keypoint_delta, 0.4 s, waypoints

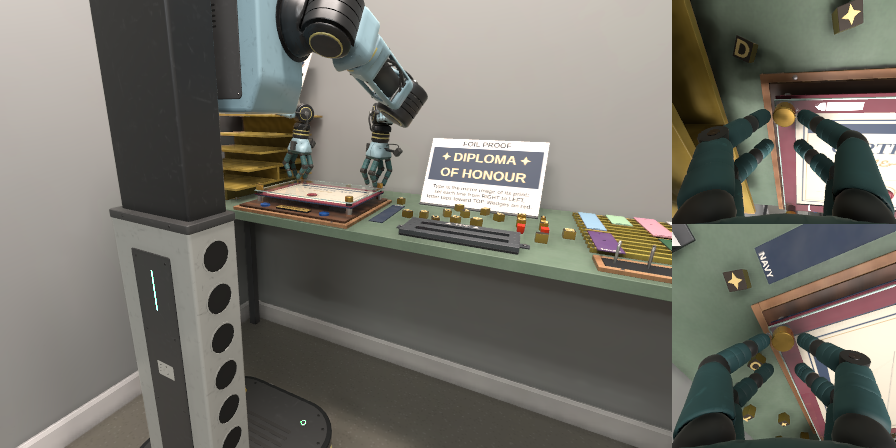R 138 200 1178, -6 100 6, -73 0 -68, 27, tips 19 -22 131, 19 21 131, -19 20 130, -19 -20 130. L -142 199 1301, -10 99 0, 85 9 -52, 27, tips 18 21 131, 19 -21 131, -19 -19 130, -19 19 130. Base. Camera 1074, 0 29 96, 100 -2 0

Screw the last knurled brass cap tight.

R499500492446500488542500472t500500500i500500500m500502500r500498500 L507501501518498546526506450t500500500i500500500m500498501r500502501 B500500500
